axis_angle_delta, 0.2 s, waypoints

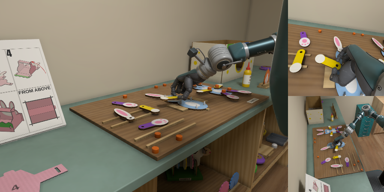R 533 -255 42, 16 40 -90, 94 -34 2, 11, tips 18 29 107, 18 64 108, 6 45 62, -10 42 56, -22 42 51. Base. Camera 19 417 312, 69 -66 -30, -69 -72 1

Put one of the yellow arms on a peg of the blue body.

position: -0.7 -1.3 -0.6; rotation: 0.08 -0.10 0.99 4.0; gripper: 0.0; thumb: 0.0 0.4 -0.3; index: 0.1 -0.8 -0.3; middle: 0.0 -0.1 0.1; ring: 0.0 -0.1 0.1; little: 0.0 0.0 0.0
base: 0.0 0.0 0.0
